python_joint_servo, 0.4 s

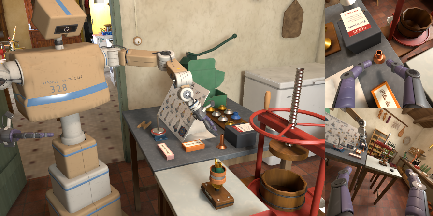R joints -16 43 25 128 -51 19 118, 357 -233 1062, 55 83 -9, 78 -47 41, 126, tips 0 -74 146, 0 74 147. L joints 89 41 -107 69 -59 -30 -113, 573 480 909, 46 40 -79, 66 -75 0, 34, tips 0 26 146, 0 -25 147. Torso joints 523. Base. Camera 1316 -487 1492, -71 61 -36, 66 75 -3
right.servo_j([-0.281, 0.746, 0.435, 2.235, -0.895, 0.334, 2.055])
right.gripper.move(0.126)
right.move_thumb(0.000, -0.074, 0.146)
right.move_index(0.000, 0.074, 0.147)
left.servo_j([1.556, 0.715, -1.860, 1.198, -1.022, -0.524, -1.978])
left.gripper.move(0.034)
left.move_thumb(0.000, 0.026, 0.146)
left.move_index(0.000, -0.025, 0.147)
torso.move(0.523)
base.move(0.000, 0.000, 0.000)

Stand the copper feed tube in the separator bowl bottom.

left.servo_j([1.543, 0.702, -1.865, 1.165, -1.000, -0.514, -1.995])
left.gripper.move(0.035)
left.move_thumb(0.000, 0.025, 0.146)
